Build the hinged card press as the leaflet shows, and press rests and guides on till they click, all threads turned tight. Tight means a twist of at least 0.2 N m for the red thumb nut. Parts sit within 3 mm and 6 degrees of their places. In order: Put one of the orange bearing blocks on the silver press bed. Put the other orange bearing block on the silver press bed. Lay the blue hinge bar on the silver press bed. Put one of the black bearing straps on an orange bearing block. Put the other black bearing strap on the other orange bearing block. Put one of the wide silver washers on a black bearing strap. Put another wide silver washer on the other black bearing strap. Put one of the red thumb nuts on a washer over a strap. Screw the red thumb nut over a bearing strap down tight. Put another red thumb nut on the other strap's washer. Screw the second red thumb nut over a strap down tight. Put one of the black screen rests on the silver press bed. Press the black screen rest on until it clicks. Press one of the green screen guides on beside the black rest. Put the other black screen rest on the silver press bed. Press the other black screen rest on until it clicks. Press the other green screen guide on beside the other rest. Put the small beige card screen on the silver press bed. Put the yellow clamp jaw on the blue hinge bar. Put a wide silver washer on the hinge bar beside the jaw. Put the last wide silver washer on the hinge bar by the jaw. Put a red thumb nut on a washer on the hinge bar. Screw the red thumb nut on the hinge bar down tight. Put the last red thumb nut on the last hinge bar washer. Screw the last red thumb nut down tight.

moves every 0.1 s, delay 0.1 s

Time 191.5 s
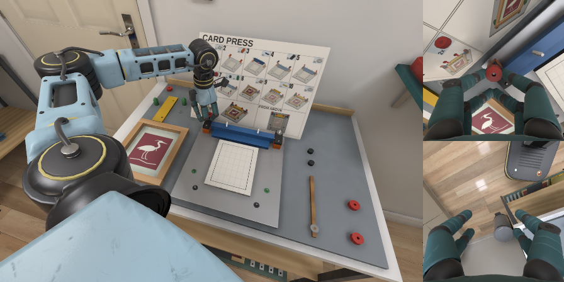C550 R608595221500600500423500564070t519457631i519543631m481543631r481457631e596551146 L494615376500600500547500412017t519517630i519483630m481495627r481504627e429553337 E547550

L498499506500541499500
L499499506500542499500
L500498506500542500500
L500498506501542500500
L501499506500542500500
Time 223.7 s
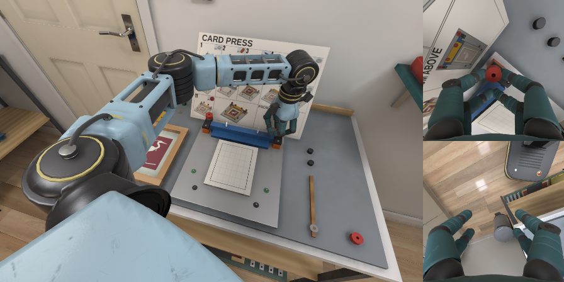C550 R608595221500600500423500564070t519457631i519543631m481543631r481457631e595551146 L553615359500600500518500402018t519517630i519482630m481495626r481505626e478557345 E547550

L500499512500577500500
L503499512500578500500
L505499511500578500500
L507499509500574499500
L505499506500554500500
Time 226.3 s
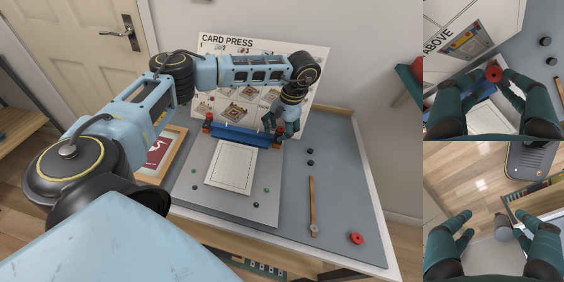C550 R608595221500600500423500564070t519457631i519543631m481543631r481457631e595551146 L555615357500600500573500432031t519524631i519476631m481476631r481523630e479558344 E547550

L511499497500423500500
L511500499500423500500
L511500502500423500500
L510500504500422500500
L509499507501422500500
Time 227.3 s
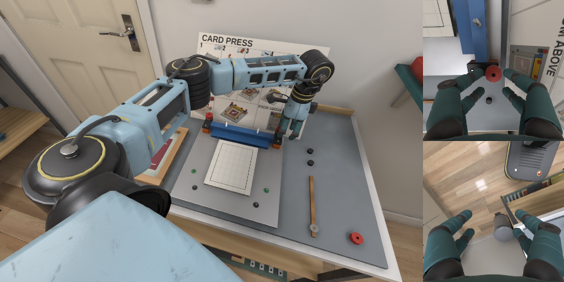C550 R608595221500600500423500564070t519457631i519543631m481543631r481457631e595551146 L562615359500600500522500598031t519524631i519476631m481476631r481524631e488559341 E547550

L495500511500423500500
L493500510500423500500
L490500509500422500500
L489500507500422500500
L488499505500426500500
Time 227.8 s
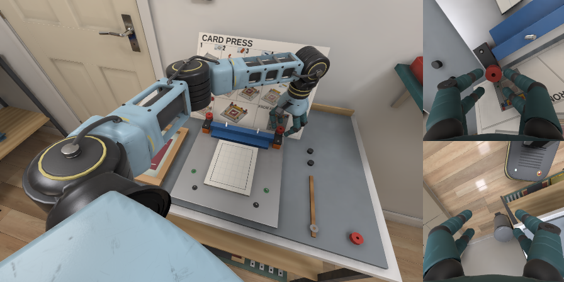C550 R608595221500600500423500564070t519457631i519543631m481543631r481457631e595551146 L561615364500600500426500567031t519524631i519476631m481476631r481524631e487560341 E547550

L490499503500446500500
L494499501500469500500
hold
hold
hold
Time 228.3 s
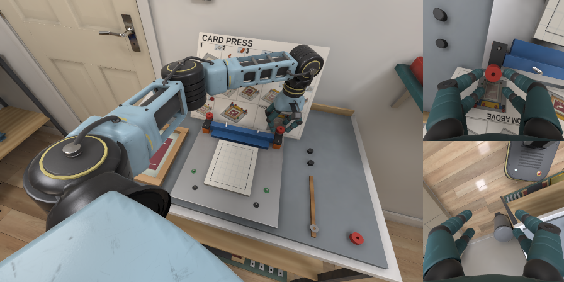C550 R608595221500600500423500564070t519457631i519543631m481543631r481457631e595551146 L558615365500600500400500506031t519524631i519476631m481476631r481524631e485561342 E547550

hold
L499500499500503500500t500494500i500505500m500506500r500494500
L500500499500508500500i500510500m500510500
L502500499500521500500t500494499i500506500m500505500r500494499
L505499498500535500500t500499500i500499500m500505500r500494500
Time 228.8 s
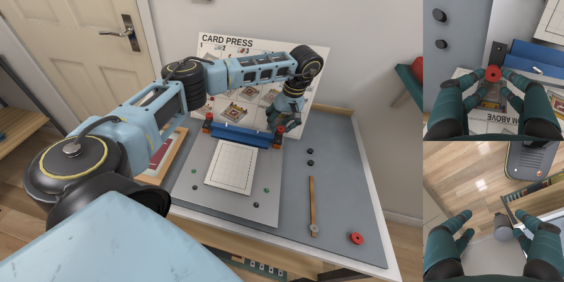C550 R608595221500600500423500564070t519457631i519543631m481543631r481457631e595551146 L558615365500600500401500512023t519520632i519480632m481483631r481519631e485561342 E547550

L507499496500552500500t500494498i500508498m500506498r500493498
L508499494500564499500t500486494i500522491m500519492r500481492
L508499492500572499500t500478490i500533483m500528484r500472484
L507499491500576500500t499477489i500533481m500525484r500474484
L505499489501577500500t499477489i500534481m500520487r500479487
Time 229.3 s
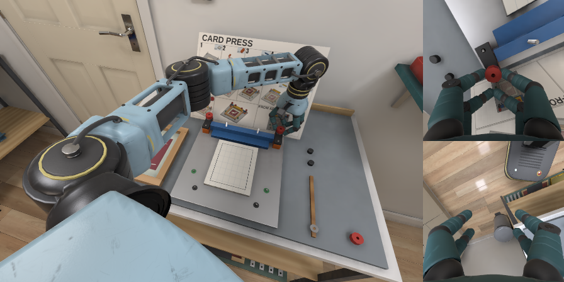C550 R608595221500600500423500564070t519457631i519543631m481543631r481457631e595551146 L561615363500600500434500575018t519517630i519482631m481495626r481506627e487560341 E547550

L503499488500577500500
L500499487500577500500
L498499487500577500500
L495499487500578500500
L492499488500578500500
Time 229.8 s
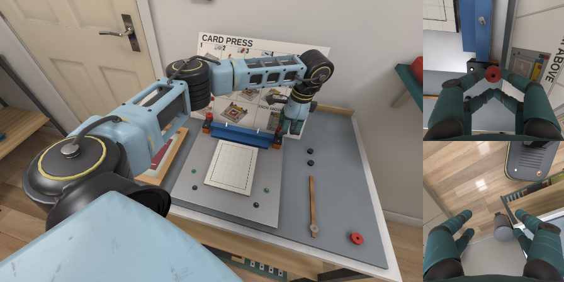C550 R608595221500600500423500564070t519457631i519543631m481543631r481457631e595551146 L562615359500600500532500595018t518517630i519482631m481495626r481505627e488560341 E547550

L490499490500578500500
L489499492500577500500
L487499495500577500500
L486499497500577500500
L486499500500577500500
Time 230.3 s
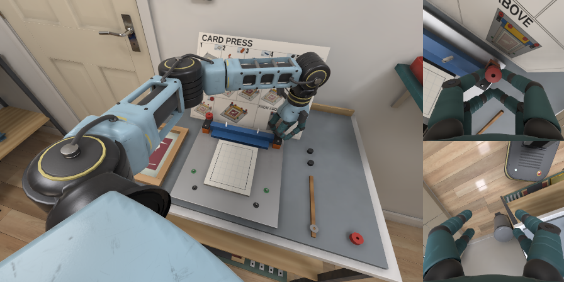C550 R608595221500600500423500564070t519457631i519543631m481543631r481457631e595551146 L558615355500600500600500509018t518517630i519482631m481495626r481505627e482559343 E547550

L486499502500577500500
L487499505500577500500e491494503
L488499507500578500500
L490499509500578500500
L492499510500577500500
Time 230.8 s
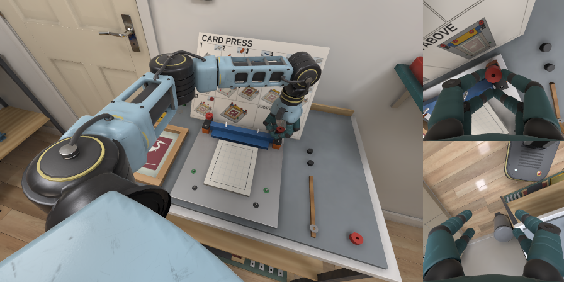C550 R608595221500600500423500564070t519457631i519543631m481543631r481457631e595551146 L554615357500600500565500424018t518517630i519482631m481495626r481505627e479558344 E547550

L495499512500577500500
L497499512500577500500
L500499512501577500500
L503499512501577500500
L505499511500578500500
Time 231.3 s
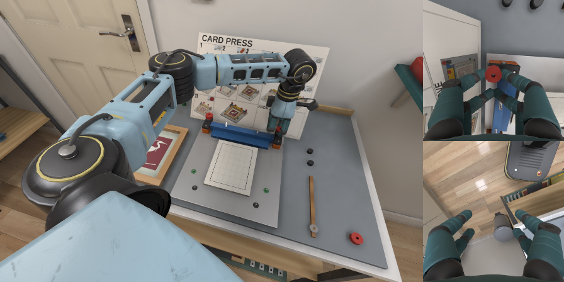C550 R608595221500600500423500564070t519457631i519543631m481543631r481457631e595551146 L554615362500600500457500410018t518517630i519482631m481495626r481505627e479557344 E547550

L506499509500574500500
L505499506500554500500
L503499503500531500500
hold
hold
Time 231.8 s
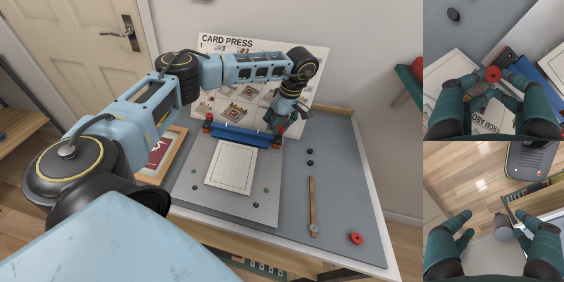C550 R608595221500600500423500564070t519457631i519543631m481543631r481457631e595551146 L556615364500600500410500456018t518517630i519482631m481495626r481505627e482557344 E547550

Lt500478491i499534481
hold
Lt500483493i499527487m500515491r500484491
L498499500500497500500t500494498i500510497m500505498r500495498
L498500499500492500500t500501500i500499500m500499500r500501500
L496500498500479500500t500503500i500497500m500497500r500503500
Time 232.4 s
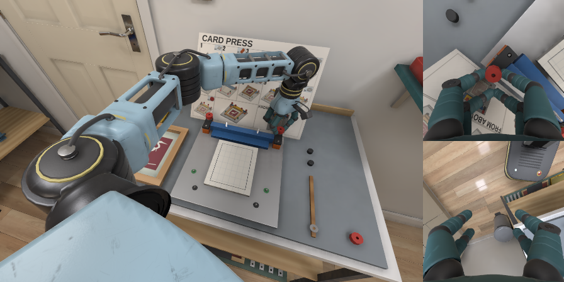C550 R608595221500600500423500564070t519457631i519543631m481543631r481457631e595551146 L556615364500600500410500456020t519518631i519482631m481494627r481506627e482557344 E547550

L494500496500465500500t500504500i500495500m500496500r500505500
L492499494500448500500t500506500i500494500m500488502r500511502
L492499492500436499500t500505500m500487503r500512503
L493499490500428499500t500502500i500499500m500488503r500511503
L495499488500424499500m500492502r500507502
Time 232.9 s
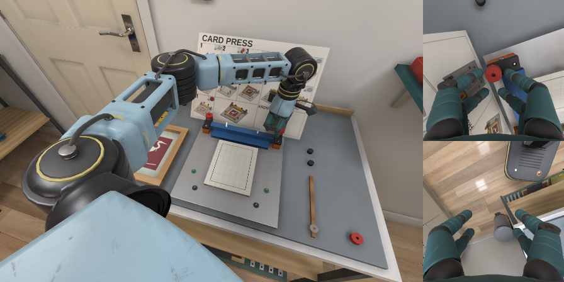C550 R608595221500600500423500564070t519457631i519543631m481543631r481457631e595551146 L554615362500600500458500409034t518525631i519475631m481481629r481519630e479558344 E547550

L498499487500423500500t500499500r500505501
L500499487500423500500m500497501r500503501
L503499488500423500500e502500499
L505499489500423500500e506498499
L507499491500423500500
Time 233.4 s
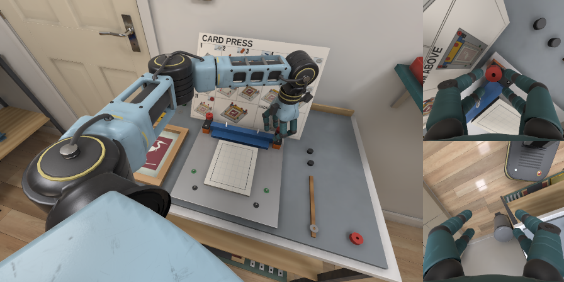C550 R608595221500600500423500564070t519457631i519543631m481543631r481457631e595551146 L554615358500600500549500413032t518524631i519476631m481477631r481524631e478558344 E547550

L509500492500422500500
L510500495500422499500
L511500497500422499500
L511499499500423499500
L511499502500423500500
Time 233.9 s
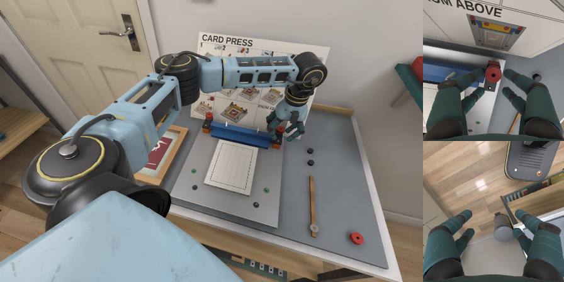C550 R608595221500600500423500564070t519457631i519543631m481543631r481457631e595551146 L558615356500600500600500499032t518524631i519476631m481476631r481524631e481558344 E547550

L510499504500423500500
L509500507500423500500
L507500509500423500500
L505500510500423500500
L502499511500423499500
